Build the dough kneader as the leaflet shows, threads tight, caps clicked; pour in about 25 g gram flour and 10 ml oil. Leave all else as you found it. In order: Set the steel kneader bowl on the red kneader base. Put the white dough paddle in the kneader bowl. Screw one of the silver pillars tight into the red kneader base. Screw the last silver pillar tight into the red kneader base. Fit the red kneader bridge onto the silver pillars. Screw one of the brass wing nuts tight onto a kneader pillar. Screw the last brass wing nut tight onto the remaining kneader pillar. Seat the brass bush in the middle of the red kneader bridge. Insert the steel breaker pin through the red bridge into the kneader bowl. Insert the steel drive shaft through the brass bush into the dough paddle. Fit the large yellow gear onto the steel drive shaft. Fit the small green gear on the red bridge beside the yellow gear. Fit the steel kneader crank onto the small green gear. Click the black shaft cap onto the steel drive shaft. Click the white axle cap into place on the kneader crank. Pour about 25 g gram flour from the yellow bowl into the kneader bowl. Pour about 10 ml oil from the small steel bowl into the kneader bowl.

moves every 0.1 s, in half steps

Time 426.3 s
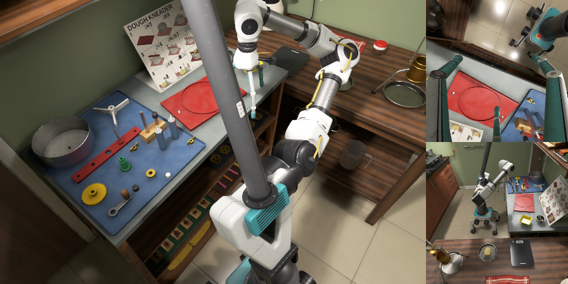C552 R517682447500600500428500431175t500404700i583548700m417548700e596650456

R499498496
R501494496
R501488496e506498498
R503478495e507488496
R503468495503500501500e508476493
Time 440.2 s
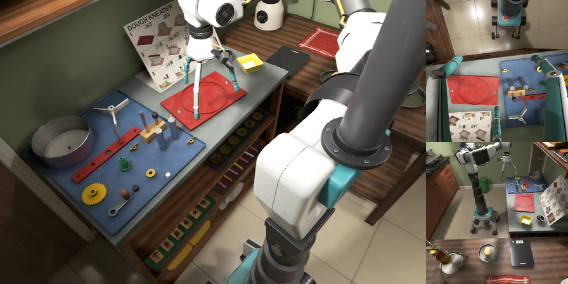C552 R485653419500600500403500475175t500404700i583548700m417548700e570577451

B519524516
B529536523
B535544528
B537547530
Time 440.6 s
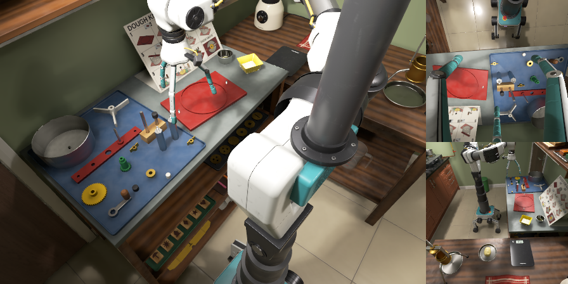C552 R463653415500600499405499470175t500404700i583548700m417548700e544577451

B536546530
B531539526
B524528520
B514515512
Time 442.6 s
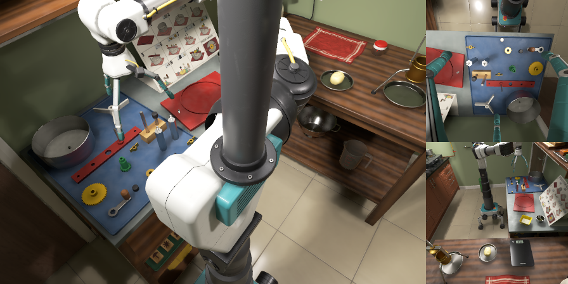C552 R432653405500600500408500462175t500381687i602559687m398559687e512577449

hold
Ri502501498m498501498
hold
Rt500503501i498499501m502499501
R491504499t500503502i496498503m504498503
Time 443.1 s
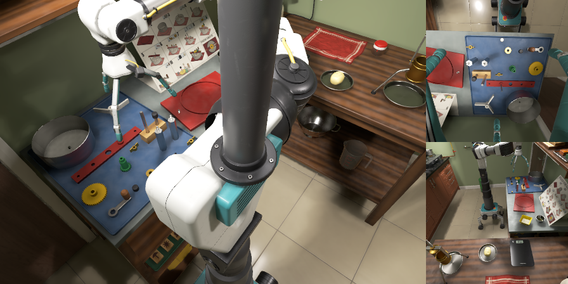C552 R432653405500600500408500462175t500377684i607561683m393561683e512577449

R477512501t500514507i481489510m519489510
R453528504t500503501i497499501m503499501
R427542508i503502497m497502497
R407554510
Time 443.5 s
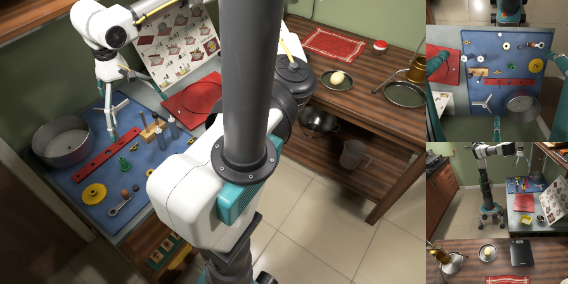C552 R426657406500600499408500462175t500382686i600558686m400558686e507579448

R395562512
R391566513e414530479
R389566514
R385560513
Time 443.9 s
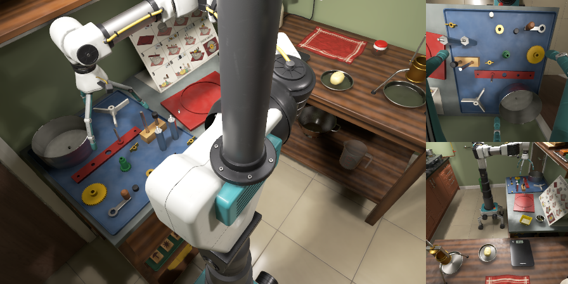C552 R406669409501600499407501462175t500381685i603560684m397560684e491584445

R383554514
R379546515
R375538516
R373530515e403524438
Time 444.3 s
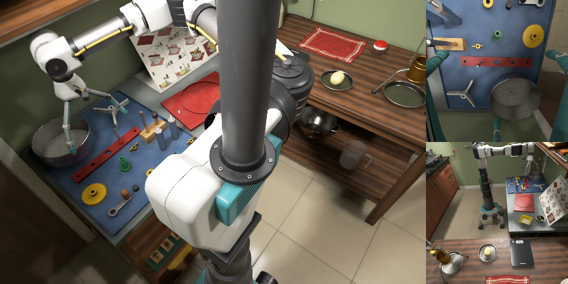C552 R388676412501600499408500462175t500381685i603560684m397560684e475590437

R373522515
R373514517
R373512517
R383516516
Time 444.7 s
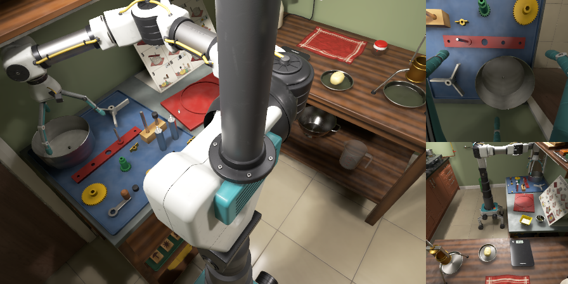C552 R364680416501600499408500462175t500381685i603560684m397560684e457594424

R401520512
R435526506
R465530503
R488524502
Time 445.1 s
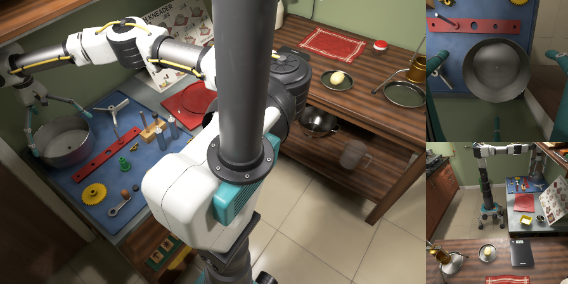C552 R353685417501600499408500462175t500381685i603560684m397560684e444600408

R498514501
hold
hold
hold
hold
